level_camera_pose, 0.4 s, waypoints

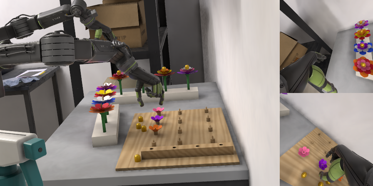R 2 393 1442, 1 100 0, 100 -1 -8, 34, tips 15 13 124, 15 81 126, 7 44 74, -10 41 66, -21 39 60. L -184 246 1925, 0 100 0, -80 0 -60, 96, tips 15 12 123, 21 -106 124, 4 -106 125, -13 -107 122, -28 -104 102. Base. Camera 482, -2 24 97, 100 10 0
R500598611501600500600499492034t500500500i500500500m500500500r500500500l500500500 L454561731500600500420500440096t500500500i500500500m500500500r500500500l500500500 B500500500

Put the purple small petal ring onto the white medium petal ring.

R505602606500600500600500491035t500499500 L454562731500600500420500440096
